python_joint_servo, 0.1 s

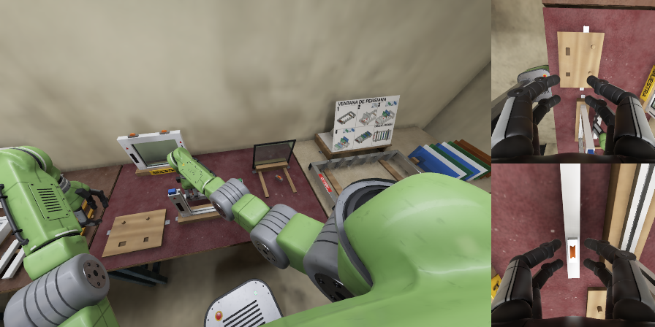R joints -21 41 22 25 147 106 2, 626 10 65, 0 0 -100, -97 26 0, 33, tips 18 -24 146, 18 25 146, -18 25 146, -18 -25 146. L joints 15 7 89 17 118 150 -92, 546 323 264, 0 0 -100, 97 -26 0, 40, tips 18 28 147, 18 -28 146, -18 -29 146, -18 28 147. Torso joints 772. Base. Camera 106 -32 797, 60 -29 -75, -43 -90 0
right.servo_j([-0.363, 0.714, 0.387, 0.428, 2.558, 1.842, 0.042])
right.gripper.move(0.033)
right.move_thumb(0.018, -0.024, 0.146)
right.move_index(0.018, 0.025, 0.146)
right.move_middle(-0.018, 0.025, 0.146)
right.move_ring(-0.018, -0.025, 0.146)
left.servo_j([0.263, 0.128, 1.558, 0.304, 2.058, 2.623, -1.610])
left.gripper.move(0.040)
left.move_thumb(0.018, 0.028, 0.147)
left.move_index(0.018, -0.028, 0.146)
left.move_middle(-0.018, -0.029, 0.146)
left.move_ring(-0.018, 0.028, 0.147)
torso.move(0.772)
base.move(0.000, 0.000, 0.000)

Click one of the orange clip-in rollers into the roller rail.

right.servo_j([-0.349, 0.653, 0.470, 0.451, 2.525, 1.909, -0.005])
right.move_thumb(0.018, -0.025, 0.146)
right.move_ring(-0.018, -0.026, 0.146)
left.servo_j([0.263, 0.128, 1.557, 0.304, 2.058, 2.623, -1.609])
left.gripper.move(0.041)
left.move_middle(-0.018, -0.028, 0.146)
